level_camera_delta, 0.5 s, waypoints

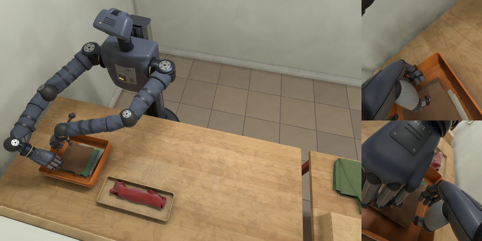R -676 1134 461, 6 100 -2, 97 -6 -22, 34, tips 15 22 124, 21 71 125, 4 70 125, -12 71 121, -28 72 109. L -650 1135 570, 9 100 -2, 97 -9 -22, 35, tips 15 -22 125, 21 -72 125, 4 -72 125, -13 -69 122, -28 -74 109. Base. Camera 1219, -1 85 53, 100 1 0

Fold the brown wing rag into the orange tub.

R503467500501500502501t500499500i500500500m500501500r500500500l501502500 L503466499501500502499t500500500i500500499m500500500r500497500l500500500 B500500500
